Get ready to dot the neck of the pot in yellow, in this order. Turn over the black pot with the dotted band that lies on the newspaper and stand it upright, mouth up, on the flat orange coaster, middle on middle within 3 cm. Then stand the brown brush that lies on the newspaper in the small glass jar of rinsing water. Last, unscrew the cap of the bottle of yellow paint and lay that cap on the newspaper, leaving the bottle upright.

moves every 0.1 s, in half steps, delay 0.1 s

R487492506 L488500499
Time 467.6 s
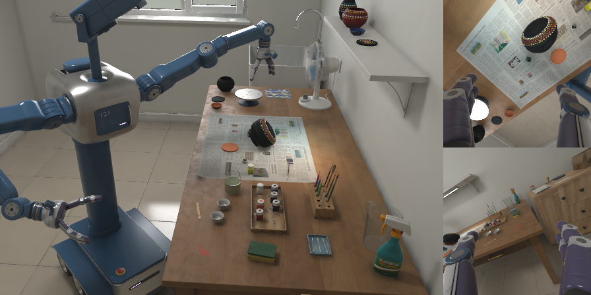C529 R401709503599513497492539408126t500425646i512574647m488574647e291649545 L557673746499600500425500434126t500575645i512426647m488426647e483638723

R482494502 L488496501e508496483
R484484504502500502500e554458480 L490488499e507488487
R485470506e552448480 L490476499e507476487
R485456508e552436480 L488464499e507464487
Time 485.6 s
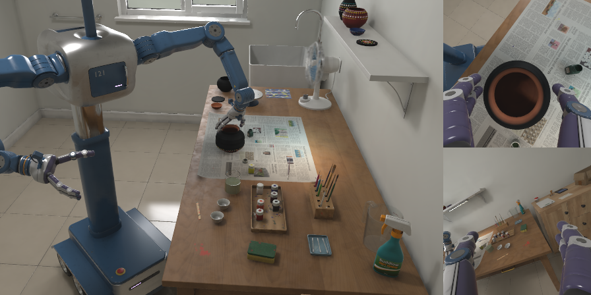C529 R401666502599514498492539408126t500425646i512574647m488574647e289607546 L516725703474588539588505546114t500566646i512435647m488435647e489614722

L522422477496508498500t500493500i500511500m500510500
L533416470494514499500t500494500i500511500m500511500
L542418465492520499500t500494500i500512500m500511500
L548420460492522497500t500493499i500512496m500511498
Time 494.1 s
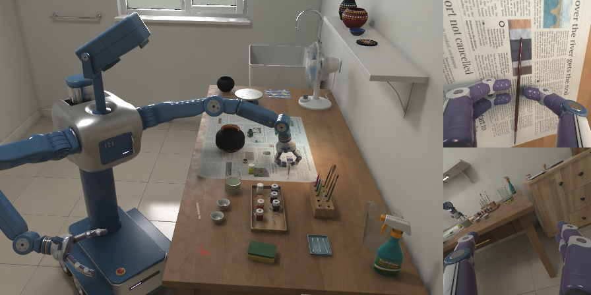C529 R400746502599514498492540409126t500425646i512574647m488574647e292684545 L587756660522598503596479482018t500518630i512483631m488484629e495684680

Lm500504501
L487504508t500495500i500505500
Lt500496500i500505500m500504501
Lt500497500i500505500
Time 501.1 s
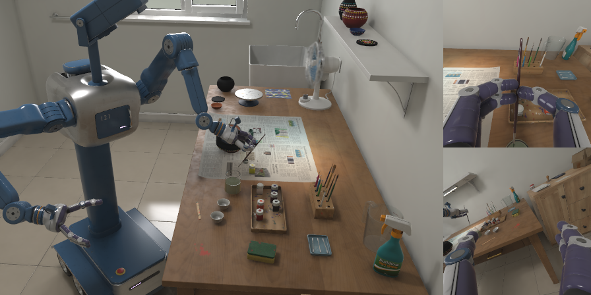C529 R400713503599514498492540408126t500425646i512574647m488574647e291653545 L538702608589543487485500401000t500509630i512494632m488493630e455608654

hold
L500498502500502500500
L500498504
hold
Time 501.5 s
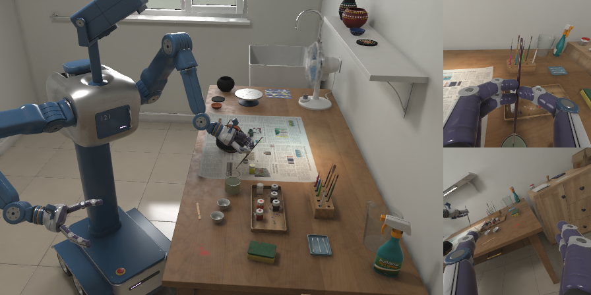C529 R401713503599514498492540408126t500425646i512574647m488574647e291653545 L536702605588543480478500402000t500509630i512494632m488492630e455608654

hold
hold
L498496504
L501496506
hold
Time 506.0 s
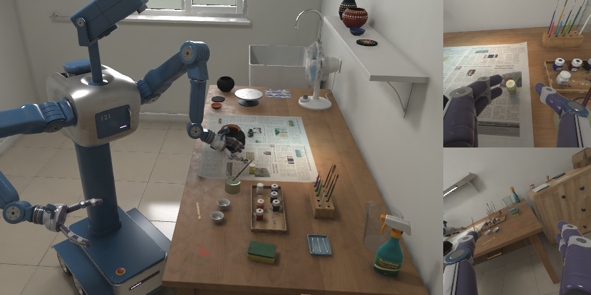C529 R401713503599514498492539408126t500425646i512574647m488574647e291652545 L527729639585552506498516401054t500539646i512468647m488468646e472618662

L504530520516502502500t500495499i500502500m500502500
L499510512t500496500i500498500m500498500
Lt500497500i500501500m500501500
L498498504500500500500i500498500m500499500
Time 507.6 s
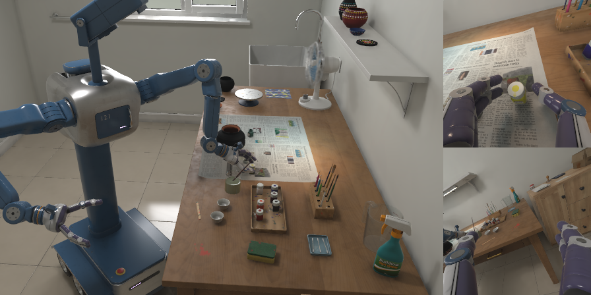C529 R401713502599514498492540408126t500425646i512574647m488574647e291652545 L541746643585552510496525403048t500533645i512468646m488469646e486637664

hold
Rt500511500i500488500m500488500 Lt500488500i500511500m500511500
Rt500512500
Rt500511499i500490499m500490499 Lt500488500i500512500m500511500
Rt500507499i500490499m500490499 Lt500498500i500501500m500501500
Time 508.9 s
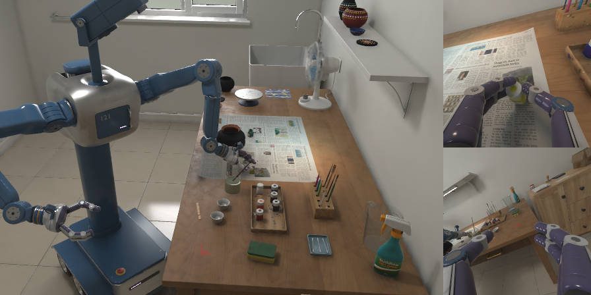C529 R401713502599514498492540408065t500453646i512536647m488536647e291652545 L541746643585552510496525403013t500515644i512491643m488478647e486637664

Rt500509500 Lt500492497i500499501m500514496
Rt500501500i500498500m500498500 Lt500494498i500497502m500512497
Rt500506499i500493499m500493499 Lt500496499i500496502m500511497
Rt500505500i500499500m500499500 Lt500498499i500495501m500510497
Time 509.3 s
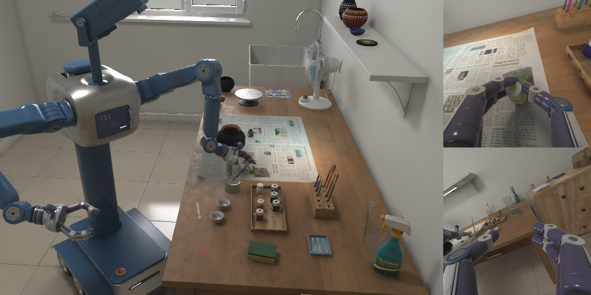C529 R401713502599514498492540408055t500461646i512533647m488533647e291652545 L541746643585552510496525403014t500515645i512491644m488478647e486637664

Lt500499499i500496501m500508498
Rt500503500i500499500m500499500 Lt500499499i500496501m500507498
Ri500501500m500501500 Lt500497499i500498501m500508498
Lt500493498i500501500m500510497
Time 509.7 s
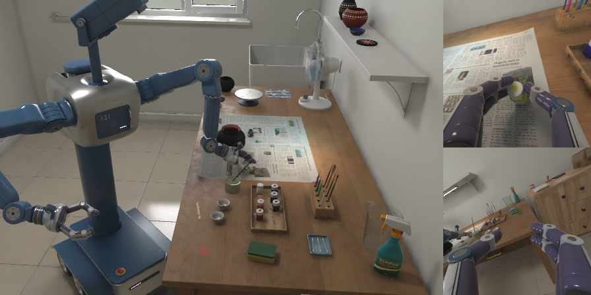C529 R401713502599514498492540408047t500466645i512531646m488531646e291652545 L541746643585552510496525403018t500518645i512486645m488479647e486637664

Lt500491497i500503499m500511497
hold
hold
Lt500493498m500510497
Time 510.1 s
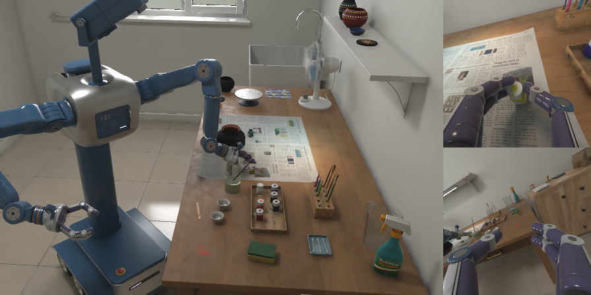C529 R401713502599514498492540408048t500467645i512531646m488531646e291652545 L541746643585552510496525403016t500517645i512488645m488479647e486637664

Lt500494498
Lt500495498i500499500m500509497
Lt500496499i500498501
Lm500508498
L499496506m500509497
L498492504m500508498
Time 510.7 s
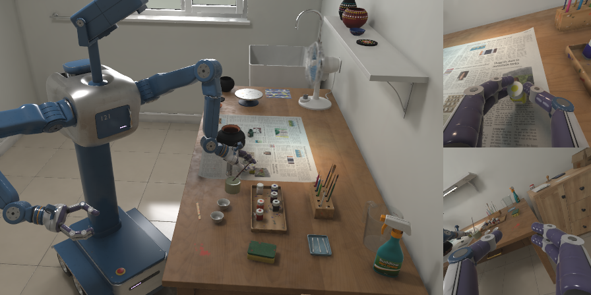C529 R401713502599514498492540408048t500467645i512531646m488531646e291652545 L541746643585552510496525403018t500518645i512487645m488479647e486637665

L494482503500500500500t500496499i500499500
L490472497496502500500m500507498
L480458484488508501500t500497499i500499500
L468448467476514503500
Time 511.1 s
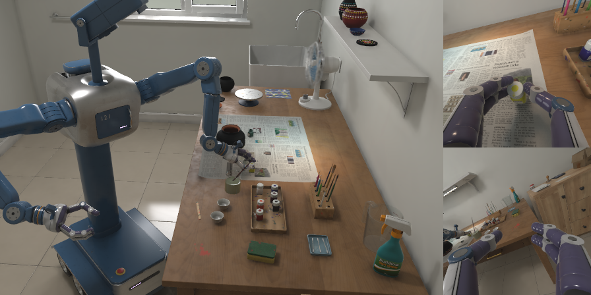C529 R401713502599514498492540409048t500467645i512531646m488531646e291652545 L540743642584553509495524403018t500518646i512486645m488480647e485634666

L459442454466520502500i500499500
L453440443462524502500t500496499
L451440439460526503500m500507498
L450442435462528502500t500495498i500501500m500508498
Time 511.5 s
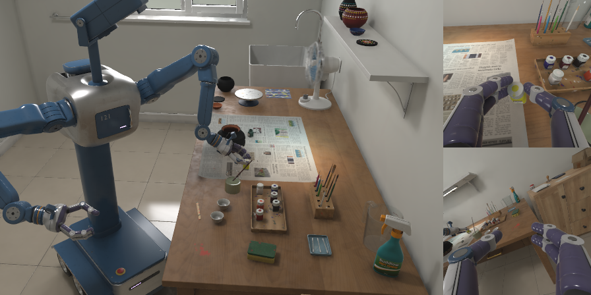C529 R400713502599514498492540408048t500467645i512531646m488531646e291652545 L531731631583554485482502402019t500518646i512485645m488480647e482625676

R493494511500498502500 L450446433468532500500t500494498
R504494518498494502500 L448450429473536497500
R523494528494488501500 L447456427481538496500
R547492541492482499500 L445460424485542494500
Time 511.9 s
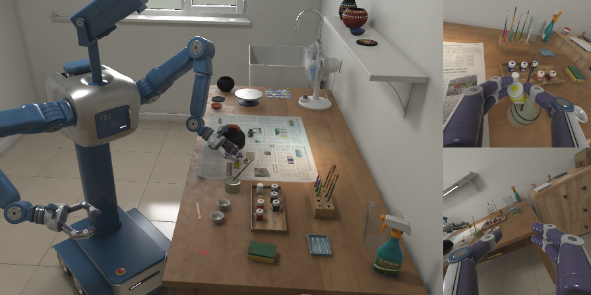C529 R402713504599514500494539408048t500467645i512531646m488531646e294650544 L520719615576547456461479410018t500518645i512486645m488480647e477618679

R568494551489480495500 L445460422487544493500t500496499m500507498
R579494559489480491500 L447460422491544491500t500497499i500499500
R582496563488484485500 L447460424493544491500
R584496565490488479500 L445458422495544489500t500497499m500506498
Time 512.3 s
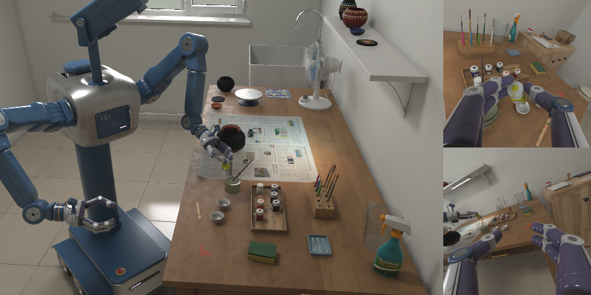C529 R417713514599511513509532406048t500467645i512531646m488531646e319640539 L509711597561539431435475428018t500518646i512486645m488479647e469612670

R584496567487492475500 L443458420496546486500m500507498
R584494565483496474500 L445462420496544486500t500496499
R586494567478498470500 L442466418500546486500t500495498i500501500m500508497
R586496565476502467500 L442472418504546485500
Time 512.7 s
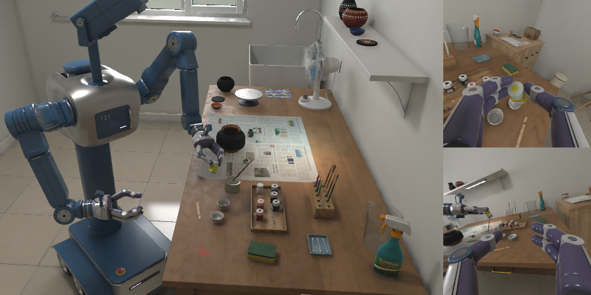C529 R438711529598495520520517404048t500467645i512531646m488531646e358640542 L495701578537531413412482456019t500518646i512485645m488480647e454606656

R586496567473504461500 L442478414506546483500
R584496565469506457500 L442482414508544483500
R573496558471508461500 L447486426506540485500t500493498i500501499m500509497
R556496546478508466500 L459488444505530487500i500502499
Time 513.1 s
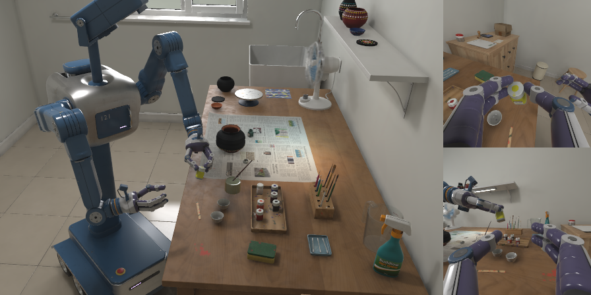C529 R455711541595475520519494402048t500467645i512532646m488532646e379648551 L485698561516533407402493481018t500518645i512486645m488480647e444606647

R533496528487504477500 L474494469503518492500
R512496513495502491500 L485496488i500501500m500510497
L492498497500504500500
Lm500509497
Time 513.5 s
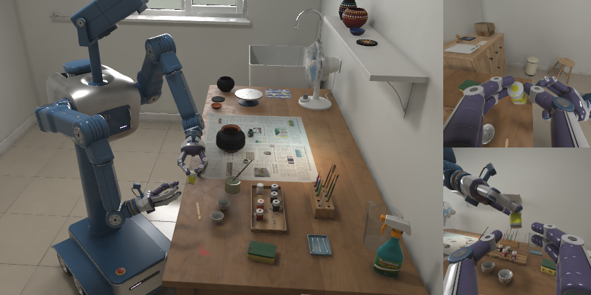C529 R463710547590462521514481403048t500467645i512532646m488532646e390655558 L479696553504535406400499495017t500518645i512488644m488480647e440608642

hold
Lt500495499i500499501m500508498
hold
hold
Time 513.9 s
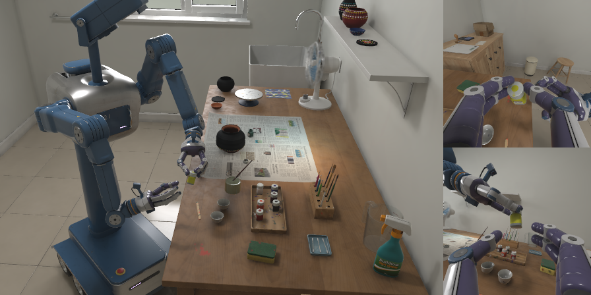C529 R463710547590462520514481403048t500467645i512532646m488532646e390655558 L479696553503535406400499496017t500518646i512488645m488480647e440608642

R494496505 L494496501t500497499i500498500m500507498
Lt500498499m500506498
R496496504 Li500497501m500505499
hold
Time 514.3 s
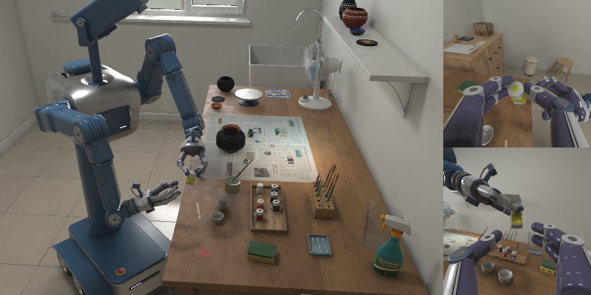C529 R463710547590462520514481403048t500467645i512532646m488532646e390655558 L479696553503535406400499496019t500519646i512485645m488480647e440608642

Lt500495498i500501500m500506498
Lm500507498
Li500501499
hold
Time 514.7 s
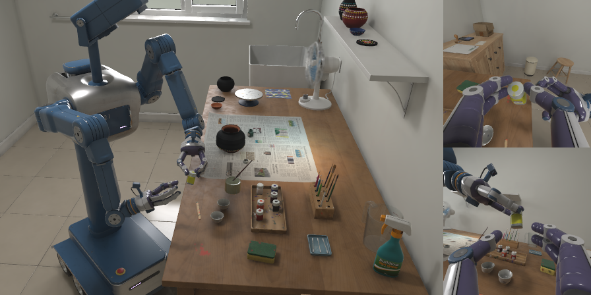C529 R463710547590462520514481403048t500467645i512532646m488532646e390655558 L479696553503535406400499496018t500518645i512486646m488480647e440608642

R505494506
R515490510500502500500 Lt500494498i500501500m500508498
R528484515500506500500 Lt500493498i500502500m500509498
R538480518500506502500
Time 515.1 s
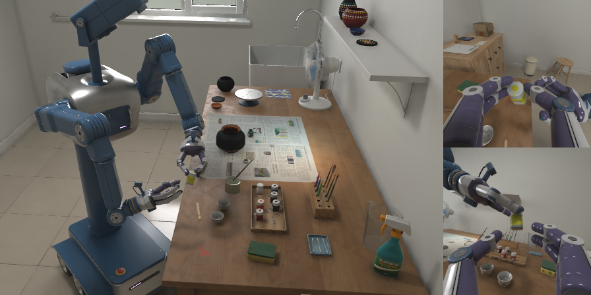C529 R465709548590462519513481403048t500467645i512532646m488532646e391654559 L479696553503535406400499496018t500518645i512486645m488480647e440608642

R540480518502506502500 Lt500494498
R534482514 Lt500496499i500499500m500508498
R523486509 Lt500498499i500498500m500507497
R513492507 Li500497501m500506498
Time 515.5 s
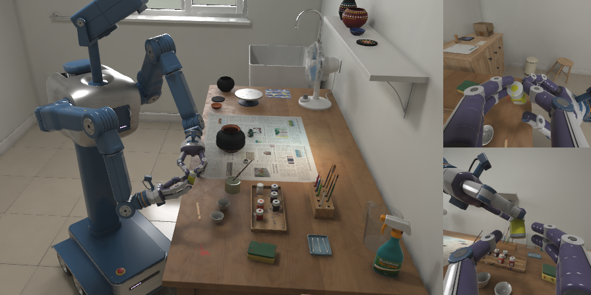C529 R474705550591462516509482402048t500467645i512532646m488532646e396651567 L479696553503535406400499496018t500518645i512486645m488479647e440608642

R507496505 Lt500498500
R500496504 Lt500496499i500499500m500506498
Lt500494498i500502499m500508498
Li500501499m500507498
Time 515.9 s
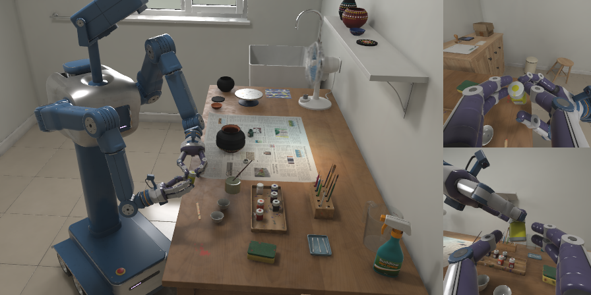C529 R475705551591463516509482402048t500467645i512532646m488532646e397651568 L479696553503535406400499496019t500519646i512485646m488480647e440608642

Rt500502500i500498500m500498500 Li500501500
Rt500505500i500495500m500495500 Lm500508498
Lt500494498i500501500
Rt500505500i500495500m500495500
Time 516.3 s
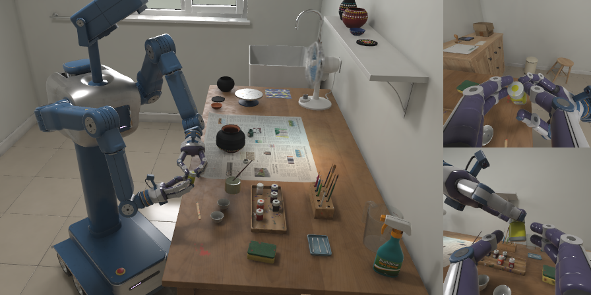C529 R475705551591463516509482402042t500470645i512529646m488529646e397651568 L479696553503535406400499496018t500518645i512486645m488480647e440608642

Rt500505500i500495500m500495500 Lt500495499
Rt500505500i500495500m500495500 Lm500507498
Rt500505500i500495500m500495500 Lt500496499i500499500
Rt500505500i500495500m500495500 Lt500497499m500506498
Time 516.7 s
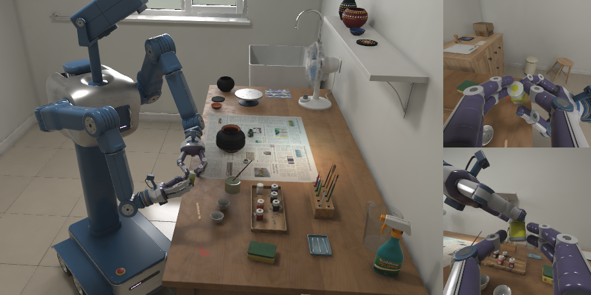C529 R475705551591463516509482402030t500475645i512523646m488523646e397651568 L479696553503535406400499496018t500518646i512486645m488480647e440608642

Rt500505500i500495500m500495500 Lt500498499i500498500
Rt500505500i500495500m500495500 Li500498501m500505499
Rt500507498i500495499m500495499 Lt500497499m500506499
Rt500517493i500487495m500487495 Lt500495498i500501500m500507498
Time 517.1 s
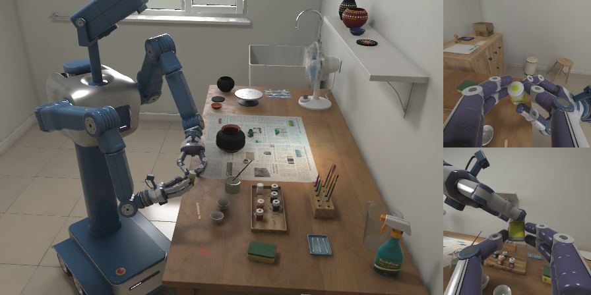C529 R475705551591463515509482402024t500479646i512520647m488520647e397651568 L479696553503535406400499496020t500519646i512484646m488480647e440608642

Rt500527486i500479491m500479491 Lt500494498
Rt500527486i500478490m500478490
Rt500527486i500477490 Lt500495498m500506498
Rt500526487m500478491
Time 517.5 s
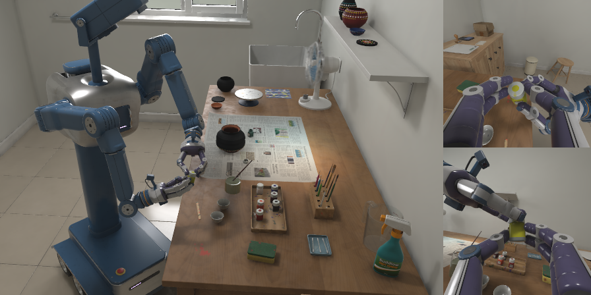C529 R475705551591462515509482402019t500482644i512519646m488518646e397651568 L479696553504535406400499496019t500519646i512485646m488480647e440608642

hold
Lt500494498m500507498
Lt500493498i500501500
Lm500508498
R499498506 Lm500507498
Lt500494498
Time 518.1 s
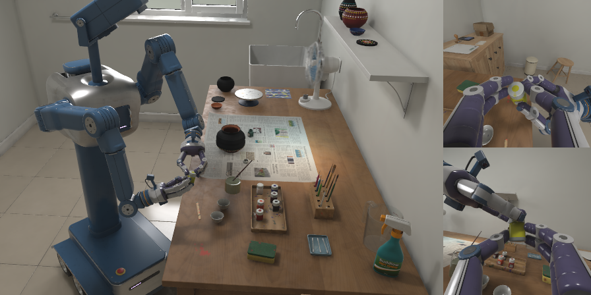C529 R475705551591462515509482402019t500482644i512519646m488518646e397651568 L479696553504535406400499496018t500519646i512486646m488480647e440608642

Lt500495498m500506498
Li500499500m500506499
Lt500496499
Lt500497499m500504499
Lt500499500i500501500m500501500
Lt500501500i500499500m500499500
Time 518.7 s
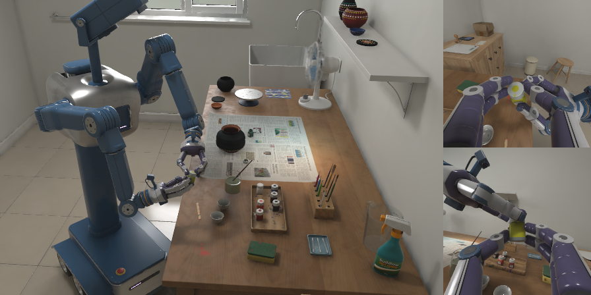C529 R475705551591462515509482402019t500482644i512519646m488518646e397651568 L479696553504535406400499496019t500519646i512486646m488479647e440608642

Lt500504500i500497500m500497500
Lt500507499i500491500m500494499
Lt500513500i500485501m500487500
Lt500510500m500491500
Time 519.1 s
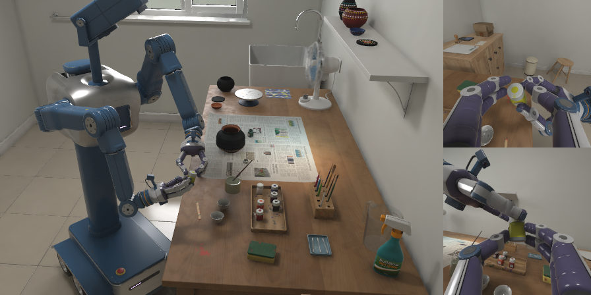C529 R475705551591463516509482402019t500482644i512519646m488518646e397651568 L479696553503535406400499496029t500524645i512480646m488475647e440608642

Lm500496500
Li500496500
hold
Lm500501500
hold
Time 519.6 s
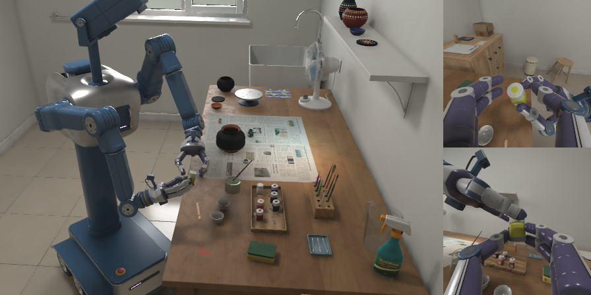C529 R475705551591463516509482402019t500482644i512519646m488518646e397651568 L479696553503535406400499496046t500532646i512469646m488469647e440608642

hold
L496496502
L498490504
L501478506500502498500
L499468506499506492500
L491464495497520474500
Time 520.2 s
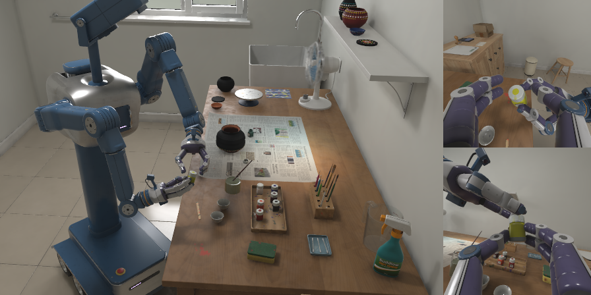C529 R475705551591463516509482402019t500482644i512519646m488518646e397651568 L479693553503535406400500497046t500532646i512469646m488469647e440607644

L482464484497536454500
L473472473495550434500
L466478470491558423500
L463482474490562417500
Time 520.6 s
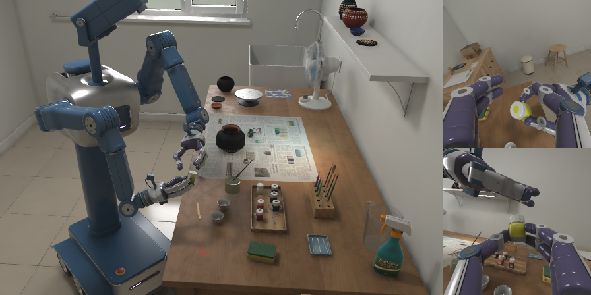C529 R475705551591463516509482402019t500482644i512519646m488518646e397651568 L475687549489533406411538525046t500532646i512469646m488469647e441606646

L463484480489562419500
L466486484485564419500
L469492489483562421500
L473496493481564422500
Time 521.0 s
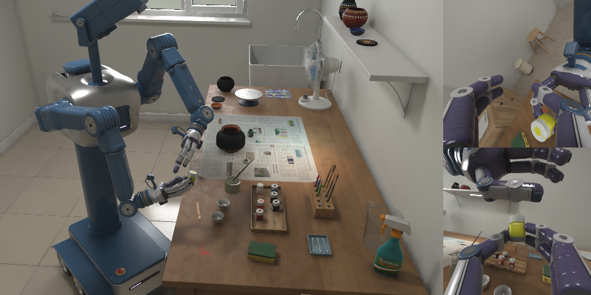C529 R475705551591463516509482402019t500482644i512519646m488518646e397651568 L467684544466539415476584548046t500532646i512469646m488469647e442608643

Rt500525488i500476489m500477490 L475498497481564422500
L480500502479566422500
L485504506477566426500
L491506509478568428500
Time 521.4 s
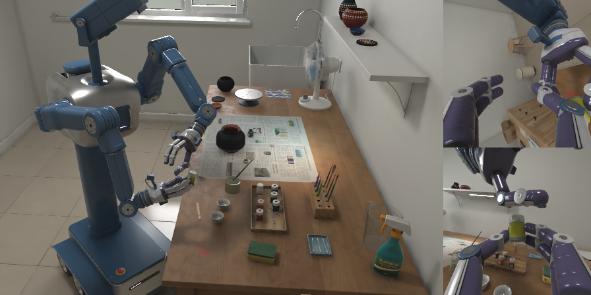C529 R475705551591463516509482402019t500482644i512518646m488518646e397651568 L463685544454549426539586533046t500532646i512469646m488469647e442609642

L497508510478572428500
L504508514478574428500
L508508515480574430500
L514508517480576432500
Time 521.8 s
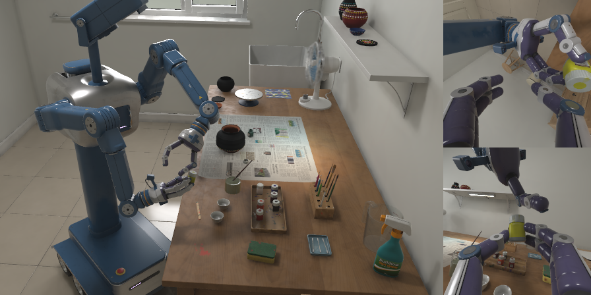C529 R475705551591463515509482402019t500482644i512518646m488518646e397651568 L464688546449565443584553486046t500532646i512469646m488469647e444612639

L520508520483578436500
L529506521485580435500
L535504522487580437500
L541502522489582441500
